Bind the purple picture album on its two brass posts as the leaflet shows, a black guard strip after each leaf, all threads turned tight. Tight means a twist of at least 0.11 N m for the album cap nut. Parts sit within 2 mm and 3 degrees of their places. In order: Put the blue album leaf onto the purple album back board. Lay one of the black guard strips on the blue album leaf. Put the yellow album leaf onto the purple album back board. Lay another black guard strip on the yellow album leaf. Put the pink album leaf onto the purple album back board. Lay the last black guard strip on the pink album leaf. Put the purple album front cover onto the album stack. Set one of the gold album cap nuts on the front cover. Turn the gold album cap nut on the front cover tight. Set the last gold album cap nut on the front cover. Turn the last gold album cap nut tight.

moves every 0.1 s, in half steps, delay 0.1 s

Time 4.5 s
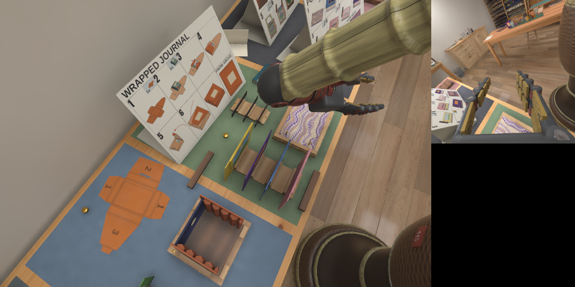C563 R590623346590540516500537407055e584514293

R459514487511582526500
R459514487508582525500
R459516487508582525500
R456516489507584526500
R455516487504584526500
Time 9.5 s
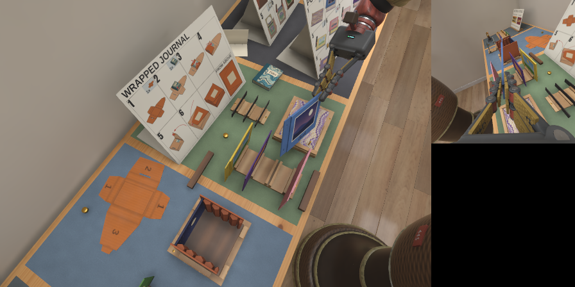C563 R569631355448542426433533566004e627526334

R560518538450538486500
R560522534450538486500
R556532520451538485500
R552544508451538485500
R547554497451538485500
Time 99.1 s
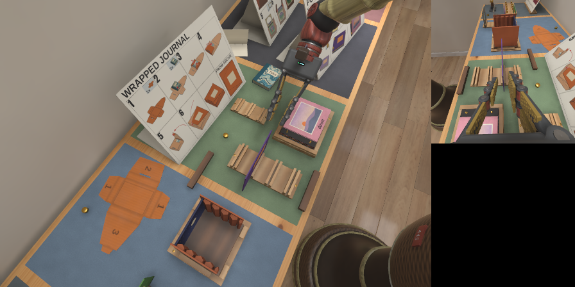C563 R541648348462564433413500549024e605528331

R496506489
R491514477500500500496
R484526465
R482528462
R485526467
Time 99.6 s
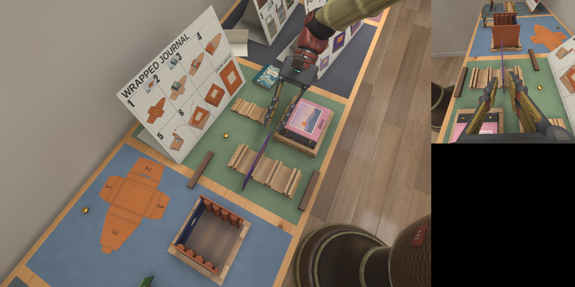C563 R539653343463564433413500549024e603529330

R490516476
R496506486501500502480
R499500494
hold
hold
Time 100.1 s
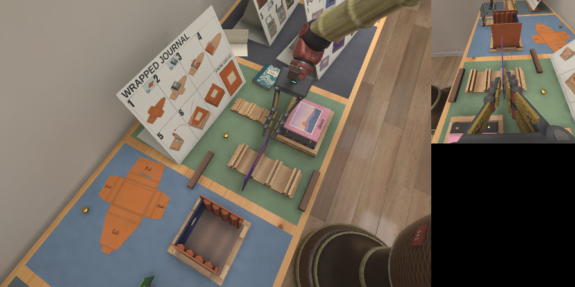C563 R537656339462564433413500549005e601531329

hold
R501488497
R502476499
R509452506496502498500
R517434520492506498500
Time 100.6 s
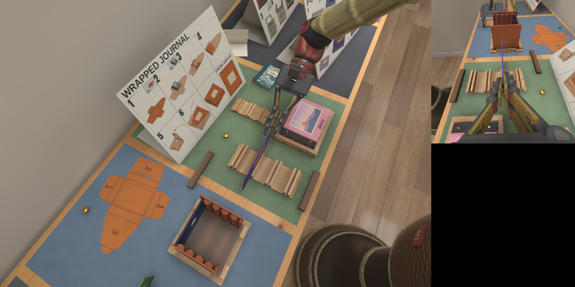C563 R537654340462564433413500549002e601529329

R532422541484512496500
R545420559477516493500
R557422571472520492500
R562428572467522492500
R568450562462526491500
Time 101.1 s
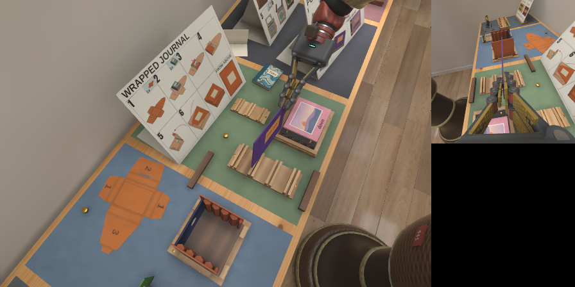C563 R547635353456555429421514559002e611525332

R572474550456530489500
R577498538453534488500
R579510534452536487500
R579518527450538486500
R577522523450538486500
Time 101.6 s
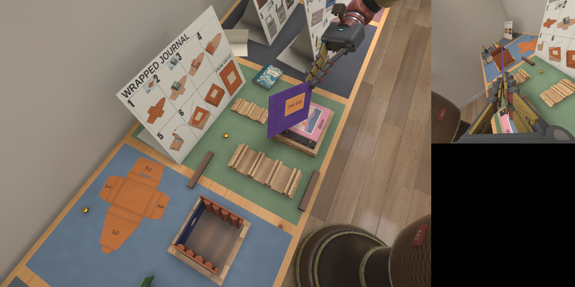C563 R565632365440532427442546567002e627534343

R574534511450536486500
R568544501452536487500
R563558488452536487500
R561562484452536487500
R561564482450536486500
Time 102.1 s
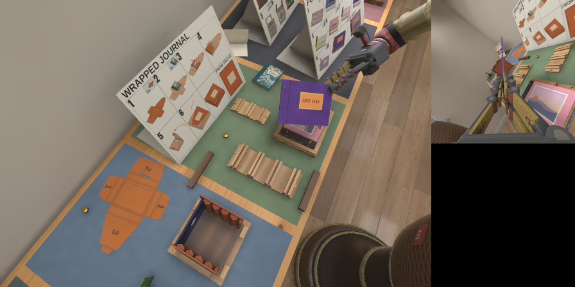C563 R583643367421511440470579554002e644547350

R562564483450536486500
R561564482451536485500
R560566483452536487500
R554566481454534486500
R548566483457532486500
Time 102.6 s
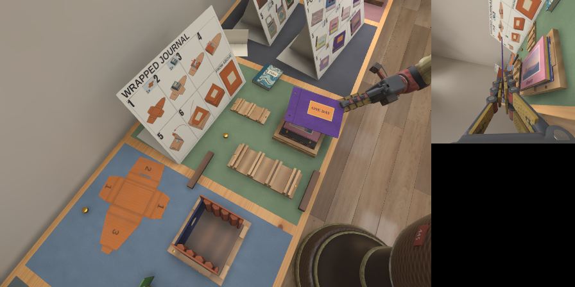C563 R599661364406500466493598521002e661560352

R534550487466524490500
R523532491478516495500
R510514494491508496500
hold
hold
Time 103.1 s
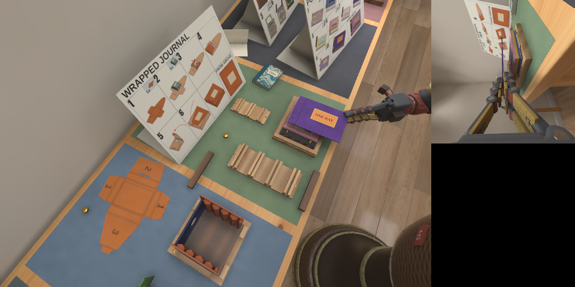C563 R605671362402501482501600499002e671568351

hold
hold
R501502497
R500510496
R500518496
R497522495
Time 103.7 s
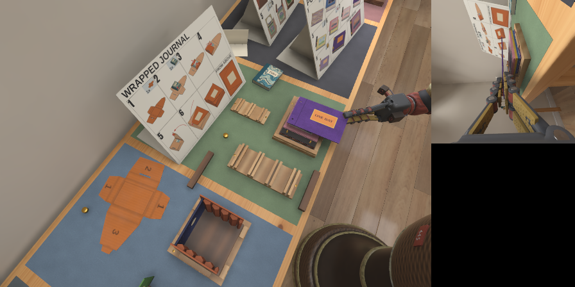C563 R605672362402501482501600499002e671569351

R498520497
R500516496500500500512
hold
hold
hold
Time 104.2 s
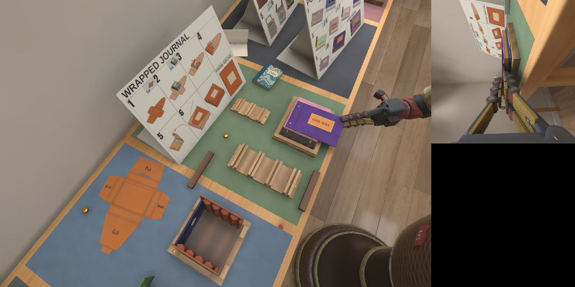C563 R605677361402501481501600499003e671574351

R500498496
hold
hold
hold
R509496499
R520496502
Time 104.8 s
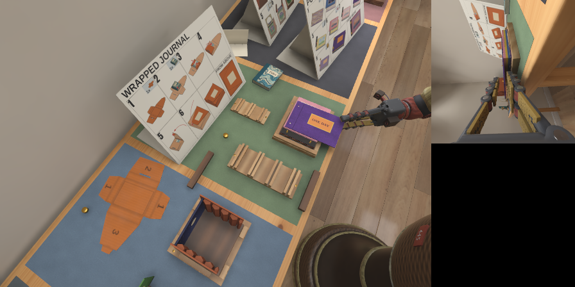C563 R605677361402501482501600499018e671574351

R535494504502500499500
R544488506504498495500
R541470506511492484500
R527454502520484471540
R503442501528478462540
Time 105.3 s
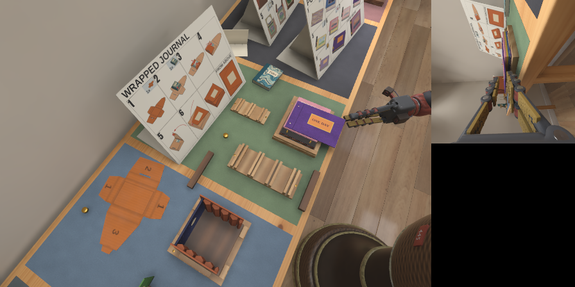C563 R613675363402506480506600502018e677570350

R479444496531476455540
R451452497533474454540
R433464494532474453540
R422472495532474453540
R422472495535474453540
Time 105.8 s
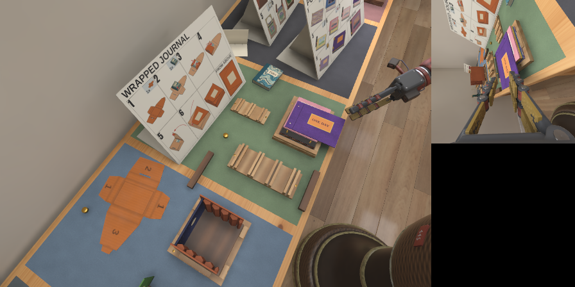C563 R606664363417546469537587532032e662534346

R425474496533474454540
R428480497533474454540
R434494500532476453540
R440508501533476454540
R447520502533476454540
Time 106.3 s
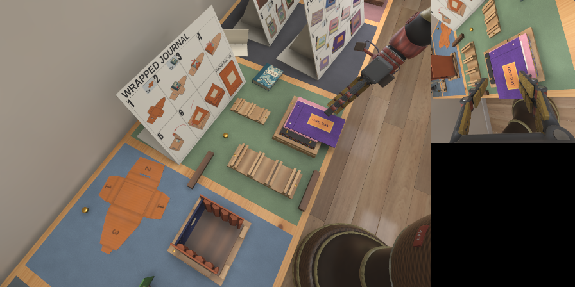C563 R587660362451583473556554563077e635511332

R450524502533474454540
R453524503531476455538
R454524502529478459500
R464518503524484469500
R478510502517490478500
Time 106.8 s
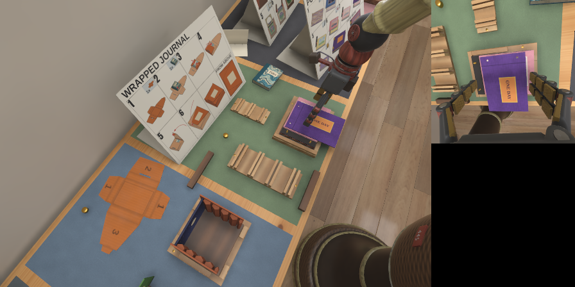C563 R574666363490599493553512584120e611508321

R493502500509494488500
R502500499
R504498500500500500500
hold
hold
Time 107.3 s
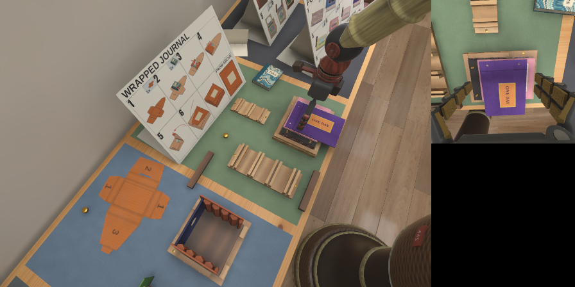C563 R571668364500600500549500587132e604510318

R501510497500500500494
R500522500
R500536500501498497500
R501538502
R502532496
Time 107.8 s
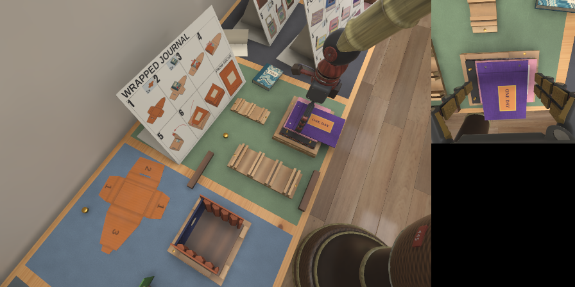C563 R571672365501600500549500587131e603513320

R501518497
R501506497
R501502497
hold
hold
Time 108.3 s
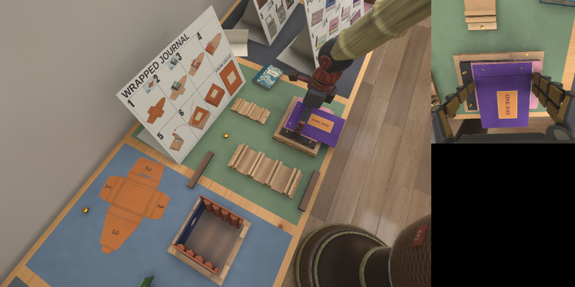C563 R571678364501600500548499588126e601517321

R501500497500500500484
hold
hold
hold
hold
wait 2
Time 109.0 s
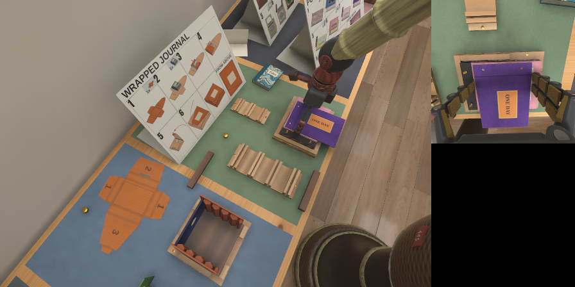C563 R571677364500600500548500588122e601517321

R503506498
hold
hold
R503498498
R503488498
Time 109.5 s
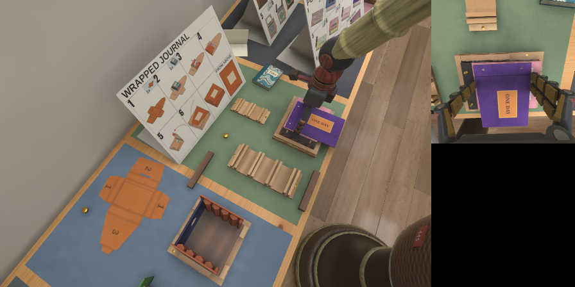C563 R571677364500600500548500588119e601517321

R502474496500494500500
R500462493500484500500
R500466488500466500500
R499478482500450500500
R498488480500440500500
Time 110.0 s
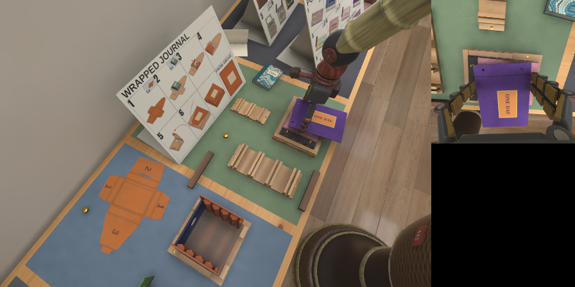C563 R571671363501600500533499594119e603512319

R494492483500438500500
R494492483498436501500
R496496481498436501500
R498496480500436500500
R498498480500436500500
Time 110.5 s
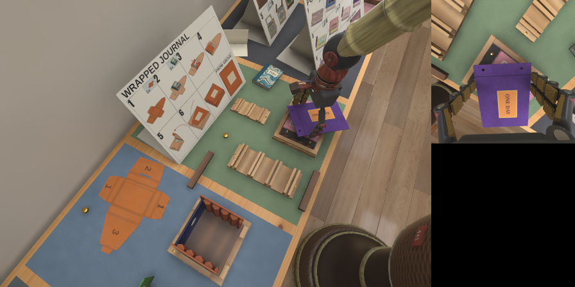C563 R570671359500600500478500598119e602510317

R496500481500434500500
R496502481498434501500
R496504481498436501500
R496502481498438501500
R498504485500448500500
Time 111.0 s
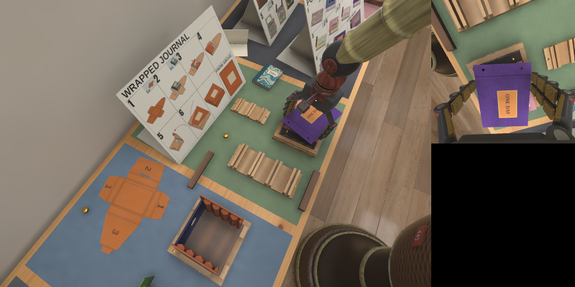C563 R568672355500600499428500570119e601510315

R498506489500462500500
R500508493500478500500
R500506496
R502500499501498502500
R502498499
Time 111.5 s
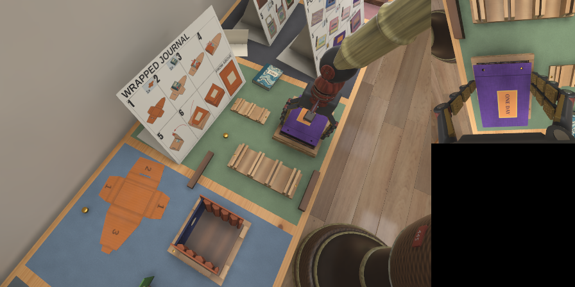C563 R568674353500600499414500551119e599512315

hold
hold
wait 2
R502496499502498499500
R502498499
R502500499
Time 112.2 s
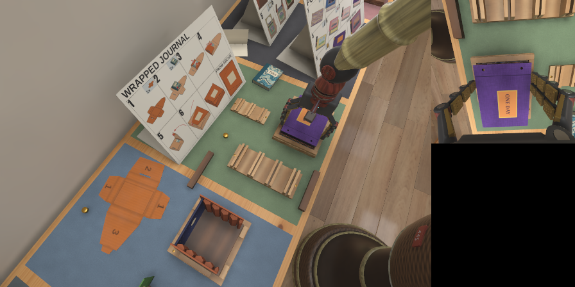C563 R568674353500600500413500550119e599512315

R500504500
R500506500
R502506499
R502506496
R502506496
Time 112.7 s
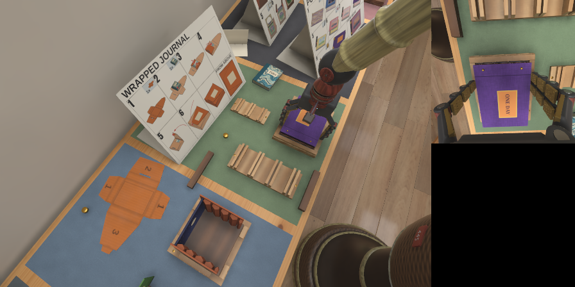C563 R568676353500600500413500550119e599513315

hold
R502496499
hold
hold
hold
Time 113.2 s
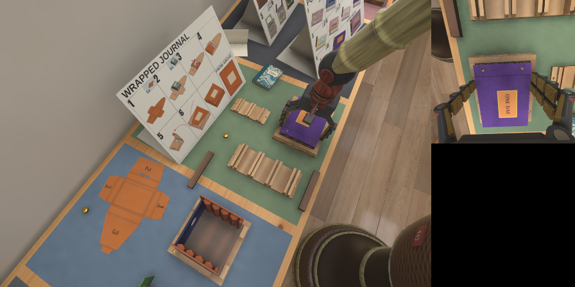C563 R568677353500600500413500550119e598514316

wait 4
R500498500
hold
hold
R501498497
hold
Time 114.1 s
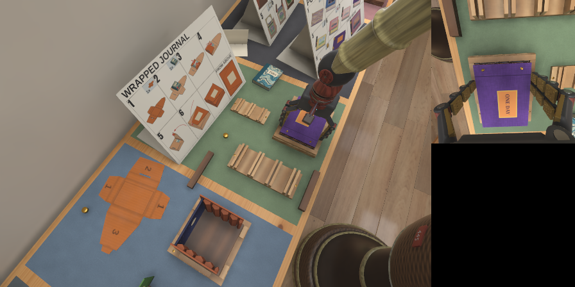C563 R568677353500600500413500550119e598514316

hold
hold
R502498499
hold
hold
R501498497498500501513
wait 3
R502498499
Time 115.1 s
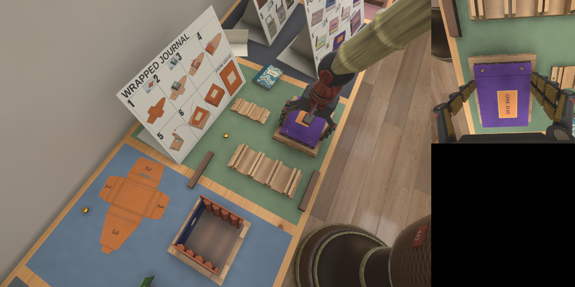C563 R568677353500600500413500550121e598514316

hold
hold
hold
R502486499
R499476498500498500460
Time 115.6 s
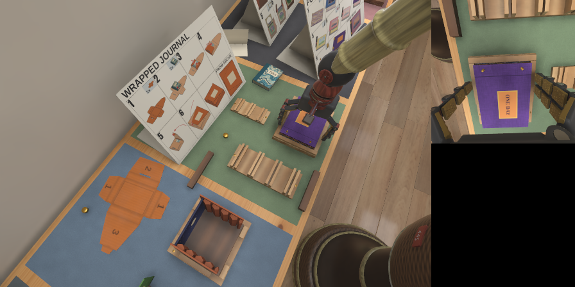C563 R568677353500600500413500550132e598514316

R486462499503492501460
R466456497504482502460
R426458501509462506500
R391470501515442510500
R367476501519430512460
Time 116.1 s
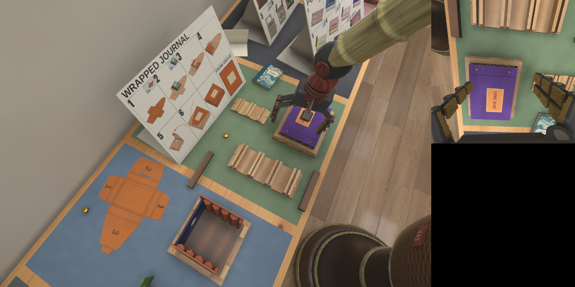C563 R558669353496600504405495532127e597509311

R360476500518426510460
R358474501511426503460
R360480500503426493460
R369496500494430487460
R384516498490436483460
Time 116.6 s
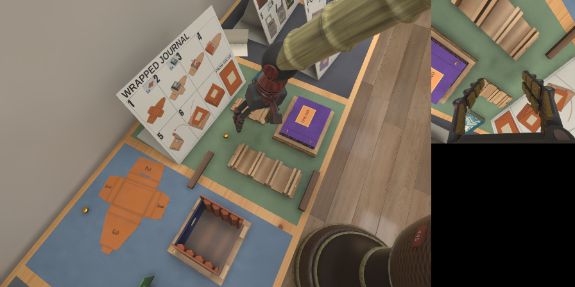C563 R522664353491599508405494468083e584514304

R412532497491452485462
R438536498494468490500
R468530498496484498500
R487518498498494501500
R499506498
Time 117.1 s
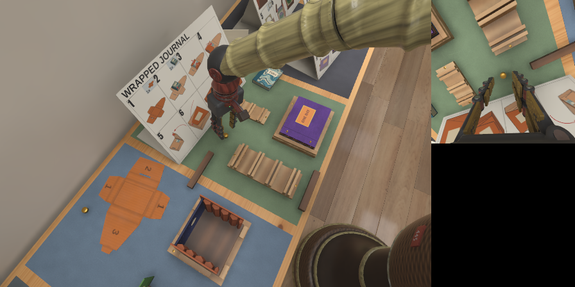C563 R504672353501600500420501440040e572536304

R500500500501500502500
hold
hold
hold
hold
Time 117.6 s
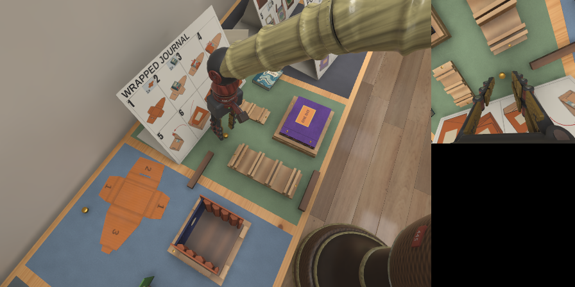C563 R503673353500600500420500440040e571537304

hold
R505494501
hold
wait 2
R504508500500500500490
R506518499
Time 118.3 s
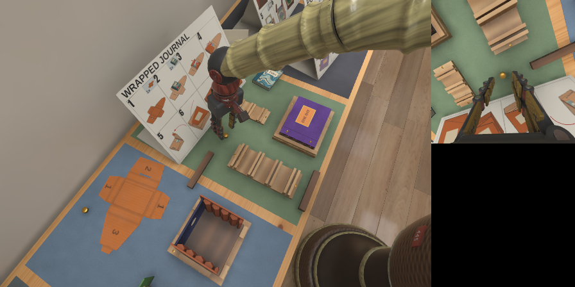C563 R504673353500600500420500440040e571537304

R508530498
R506530499
R506526499
R504514500
R503504501
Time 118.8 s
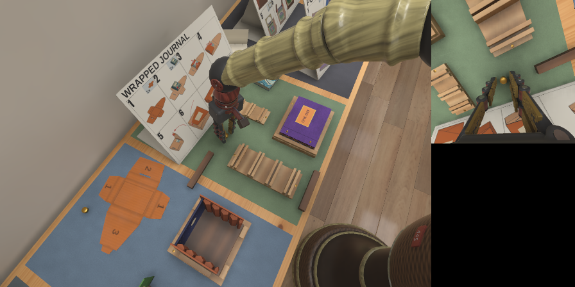C563 R505680353501600500420500440030e570542305

R503500501500500500482
hold
R503498501
hold
hold
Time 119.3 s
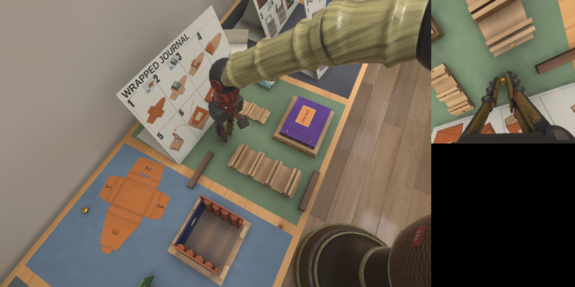C563 R504681353501600500420501440016e570543305

hold
R503490498501500502496
R503478498501498502500
R507456500501488502500
R514440501500474500500
R529436499502450503500
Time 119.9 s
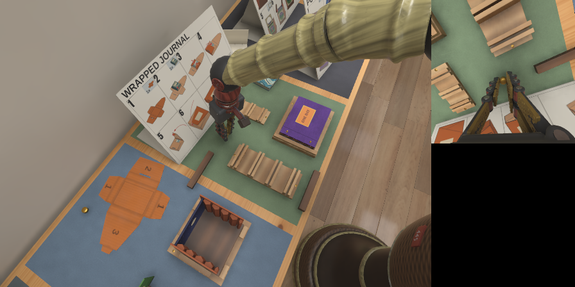C563 R505677353500600501422500438016e571539305

R547444497505428504500
R564458494511412507500
R573472493516406507500
R578484490518404506500
R577492488521404504500
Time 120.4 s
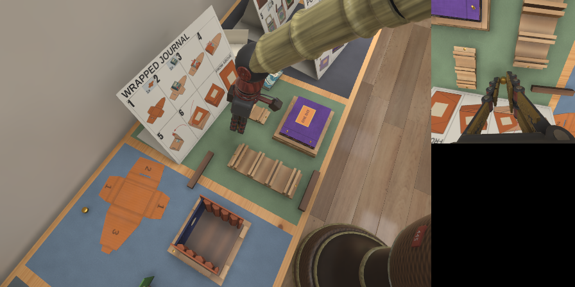C563 R517666352493600506473504404015e580520303

R580500485522404501500
R580504482521404497500
R580502482518406491500
R580502482515406486500
R579502480510404482500
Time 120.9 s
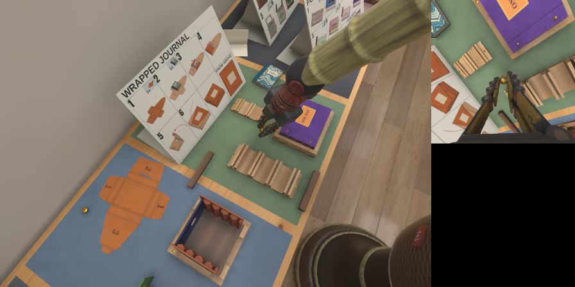C563 R536666348484598514552520417015e589509302

R581502479505404478500
R579498480501404478500
R580496477498404478500
R580494477495406480500
R578494478493410481500
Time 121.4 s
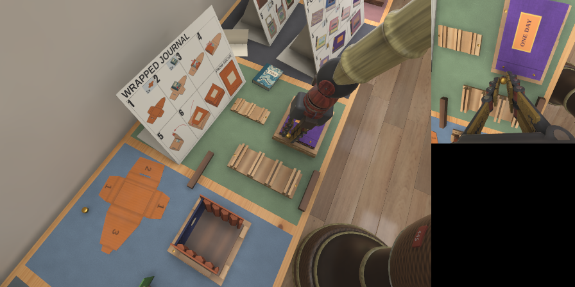C563 R556667343491599508598510485015e597505304

R573498482493426485500
R564500482494444490500
R547504485496468493500
R528504492
R512502497
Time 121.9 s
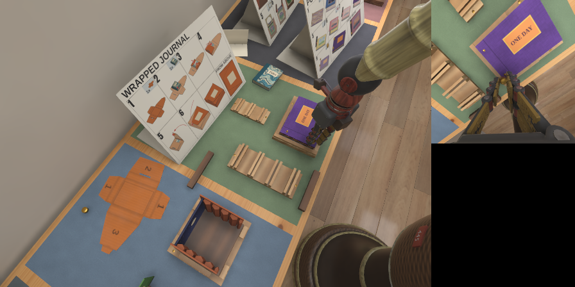C563 R573667339500600500591500541015e602502306

Re494500513
hold
hold
hold
hold
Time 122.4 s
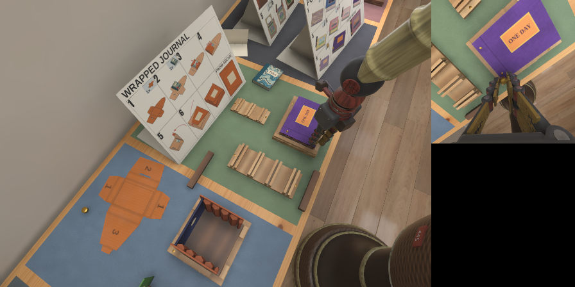C563 R574668339501600500591499541015e602502307

R501496497
hold
R501498497
hold
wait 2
R496500505
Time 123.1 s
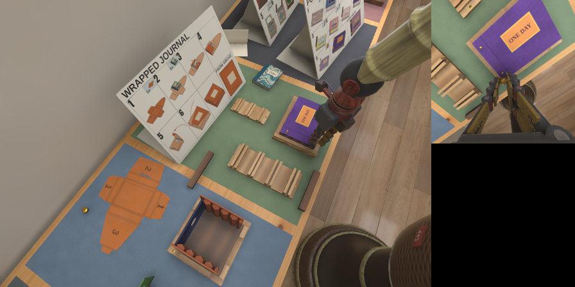C563 R574668338501600500591499541015e602502306

R493504511
R494508513
R496510509
R499510503
R500506500501508502500
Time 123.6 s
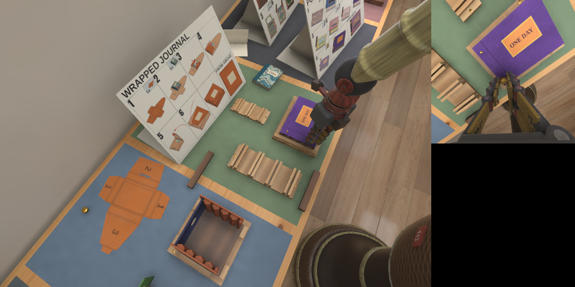C563 R572670341501600500591499541015e601505308

R502502499501548502500
R502500499501594502500
R502500499500622500500
R502500499500628500500
R502500499500628500500
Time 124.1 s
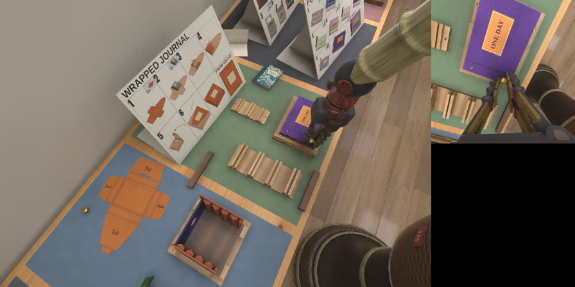C563 R572671341500600501598500478015e600506308

R503500498500628500500
R503500498500628500500
R502500496500628500500
R502500496500628500500
R502500496500630500500
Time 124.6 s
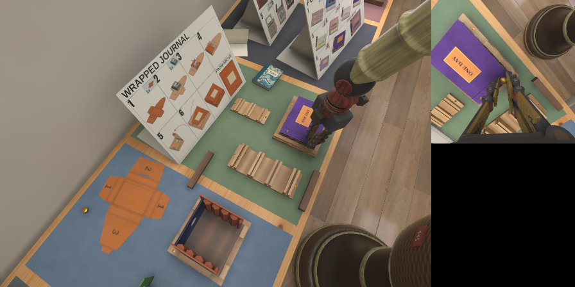C563 R572671341501600500524500403015e601506308

R502500496500630500500
R502500496500628500500
R502500496500628500500
R501500497500628500500
R501500497500628500500
